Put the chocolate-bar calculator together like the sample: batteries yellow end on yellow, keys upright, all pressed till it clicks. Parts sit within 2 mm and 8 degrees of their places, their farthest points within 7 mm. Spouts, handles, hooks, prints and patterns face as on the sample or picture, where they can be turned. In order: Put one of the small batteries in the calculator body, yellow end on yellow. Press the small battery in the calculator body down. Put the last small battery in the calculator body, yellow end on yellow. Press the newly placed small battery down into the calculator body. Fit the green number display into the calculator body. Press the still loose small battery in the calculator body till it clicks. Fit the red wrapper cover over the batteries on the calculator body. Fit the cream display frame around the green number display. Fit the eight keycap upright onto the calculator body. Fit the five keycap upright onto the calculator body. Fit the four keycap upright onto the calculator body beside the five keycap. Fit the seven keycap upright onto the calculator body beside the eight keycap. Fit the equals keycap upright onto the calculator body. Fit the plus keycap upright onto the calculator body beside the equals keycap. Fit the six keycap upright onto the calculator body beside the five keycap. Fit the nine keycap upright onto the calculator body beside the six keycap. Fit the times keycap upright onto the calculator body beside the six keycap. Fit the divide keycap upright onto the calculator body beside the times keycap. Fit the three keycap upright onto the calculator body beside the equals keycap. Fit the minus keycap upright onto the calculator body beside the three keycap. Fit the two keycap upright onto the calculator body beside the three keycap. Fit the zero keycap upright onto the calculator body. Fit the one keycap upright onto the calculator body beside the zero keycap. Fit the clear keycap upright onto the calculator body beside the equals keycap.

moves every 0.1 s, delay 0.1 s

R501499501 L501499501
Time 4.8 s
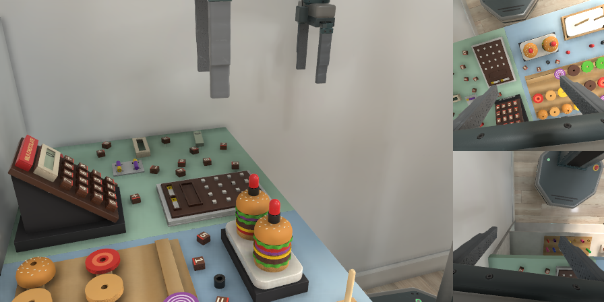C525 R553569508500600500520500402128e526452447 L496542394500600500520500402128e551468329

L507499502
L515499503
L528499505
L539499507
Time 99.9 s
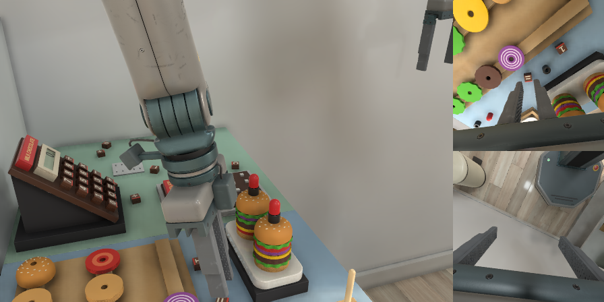C525 R642569531500600500420500440128e575451529 L501606359519598496520500598028e482459337

L502516500
L502518500
L502518500
L502514500
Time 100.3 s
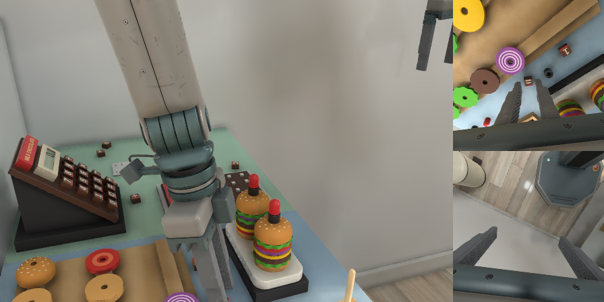C525 R642569530500600500420500440128e575451529 L501611359520598496519500598028e482463337

hold
hold
hold
hold
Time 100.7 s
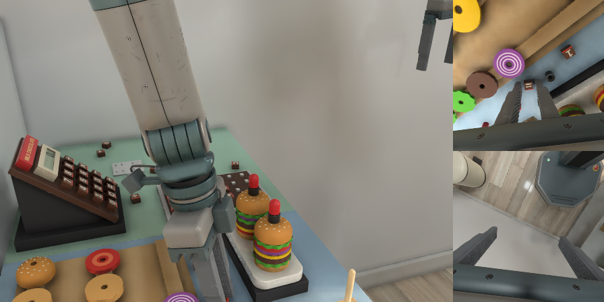C525 R642569530500600500420500440128e575451529 L501614359520598496519500598028e482467337

L502499500500500501471
hold
hold
L501499500500500500500
L501497500
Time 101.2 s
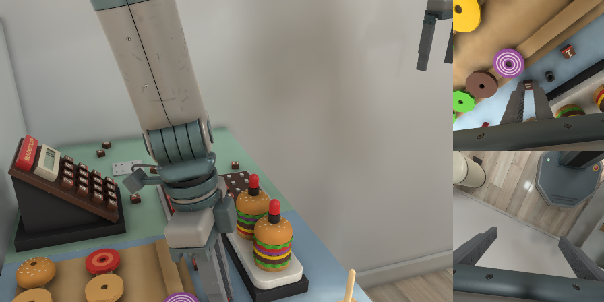C525 R642569530500600500420500440128e575451529 L501614359519598496519500598017e483467337

L501490500
L501481501
L498470511500497500500
L493464523500494500500
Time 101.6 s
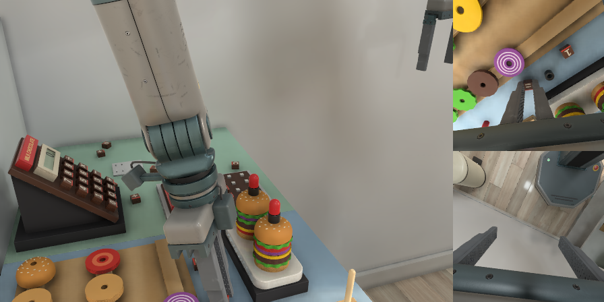C525 R642569530500600500420500440128e575451529 L501612359520598496519500598017e482465337

L486466541500492500500
L481473555500490500500
L477482566500489500500
L476489571500489500500
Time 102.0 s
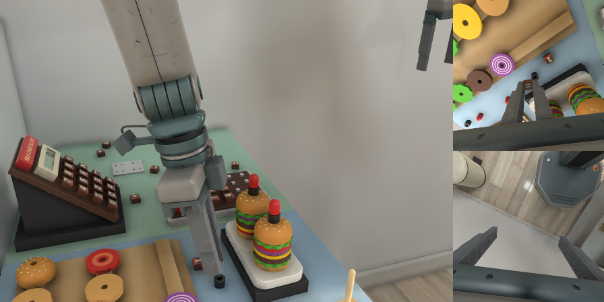C525 R642569530500600500420500440128e575451529 L497602369520598497512500599017e482458337

L480493574501489500500
L486495575501489500500
L496495576501489501500
L506496576500489501500e493541523
